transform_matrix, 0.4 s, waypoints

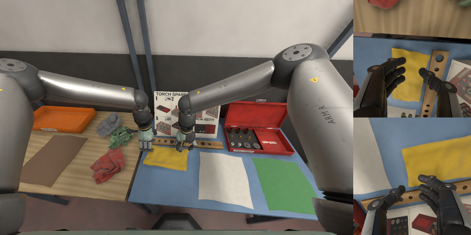R 477 -48 94, -3 -2 -100, 24 97 -3, 28, tips 0 -24 145, 23 22 147, 0 22 146, -23 22 147. L 493 153 93, -6 1 -100, 99 -10 -6, 28, tips 0 24 145, 23 -22 147, 0 -22 146, -23 -22 146. Base. Head 0 45. Camera 138 1 672, 70 0 -71, 0 -100 0
right matrix: -0.969 0.244 -0.032 0.477 0.245 0.969 -0.023 -0.048 0.025 -0.030 -0.999 0.094; gripper: 0.028; thumb: 0.000 -0.024 0.145; index: 0.023 0.022 0.147; middle: 0.000 0.022 0.146; ring: -0.023 0.022 0.147
left matrix: 0.096 0.993 -0.064 0.493 0.995 -0.096 0.012 0.153 0.006 -0.064 -0.998 0.093; gripper: 0.028; thumb: 0.000 0.024 0.145; index: 0.023 -0.022 0.147; middle: 0.000 -0.022 0.146; ring: -0.023 -0.022 0.146
base: 0.000 0.000 0.000
head: 0.000 0.785

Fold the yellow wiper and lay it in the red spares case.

right matrix: -0.973 -0.230 0.005 0.458 -0.230 0.973 0.000 -0.042 -0.005 -0.001 -1.000 0.097; gripper: 0.029; index: 0.023 0.021 0.146
left matrix: 0.118 0.992 -0.039 0.474 0.993 -0.118 0.018 0.156 0.013 -0.041 -0.999 0.094; thumb: 0.000 0.023 0.145; index: 0.023 -0.021 0.146; ring: -0.023 -0.023 0.146
